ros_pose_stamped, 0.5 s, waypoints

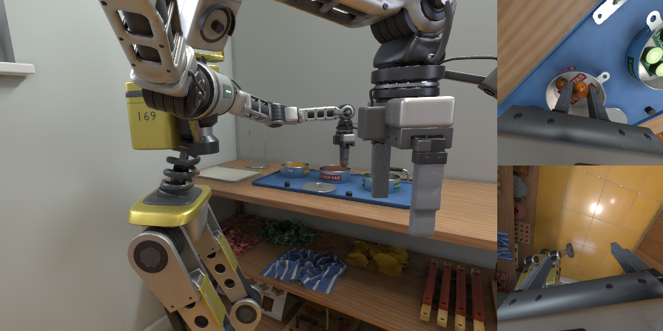R 376 -413 212, 0 0 -100, 0 -100 0, 110. L 511 487 81, 0 0 -100, 11 -99 0, 28. Base. Camera 239 -756 332, -10 97 -20, 99 10 -4
right_pose: {position: {x: 0.3760, y: -0.4135, z: 0.2119}, orientation: {x: -1.000, y: 0.000, z: 0.000, w: 0.000}}
right_gripper: {position: 0.1100}
left_pose: {position: {x: 0.5107, y: 0.4866, z: 0.0809}, orientation: {x: 0.998, y: 0.057, z: 0.001, w: 0.001}}
left_gripper: {position: 0.0279}
base: {forward: 0.0000, left: 0.0000, turn_left: 0.000}

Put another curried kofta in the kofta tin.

right_pose: {position: {x: 0.3761, y: -0.4132, z: 0.2120}, orientation: {x: -1.000, y: 0.000, z: 0.000, w: 0.000}}
left_pose: {position: {x: 0.5096, y: 0.4870, z: 0.0303}, orientation: {x: 0.998, y: 0.057, z: 0.001, w: 0.001}}
left_gripper: {position: 0.0270}
